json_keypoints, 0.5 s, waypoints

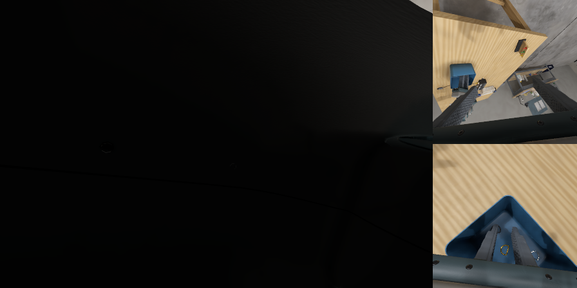R 531 34 38, 30 16 -94, 47 -88 0, 31. L 590 415 315, 46 -71 -54, 89 37 27, 128. Base. Camera 303 -338 306, 66 72 -21, 73 -68 -7
{"right": {"points": [494.9, 15.4, 151.3, 518.9, 57.0, 38.4, 543.1, 11.9, 38.5]}, "left": {"points": [535.4, 499.5, 380.5, 655.9, 442.0, 335.4, 524.2, 387.5, 295.6]}, "base": [0.0, 0.0, 0.000]}

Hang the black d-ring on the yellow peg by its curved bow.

{"right": {"points": [495.8, 10.7, 133.1, 520.4, 52.6, 20.4, 544.4, 7.4, 20.5]}, "left": {"points": [535.4, 499.7, 379.9, 656.1, 442.1, 335.4, 524.6, 387.5, 295.2]}, "base": [0.7, -0.5, 0.000]}
